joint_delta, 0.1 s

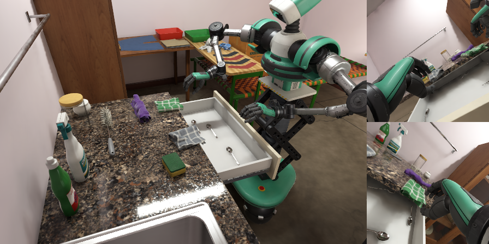R joints 95 53 -118 127 -4 -71 107, 519 -136 207, 57 0 -82, 82 1 57, 37, tips 15 21 124, 21 73 126, 4 73 126, -13 74 122, -28 75 109. L joints 47 81 -109 141 -76 -73 121, 354 185 186, 82 -15 -55, -55 9 -83, 37, tips 15 -21 124, 21 -73 125, 4 -73 125, -13 -74 121, -28 -76 109. Torso joints 294. Base. Camera 941 994 826, -26 -78 -57, -95 32 -1

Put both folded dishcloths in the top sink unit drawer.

R476478497475467495521501t500500500i500500500m500500500r500500500l500499500 L572470510482628529468501t500500500i500500500m500500500r500500500l500500500 B500500500
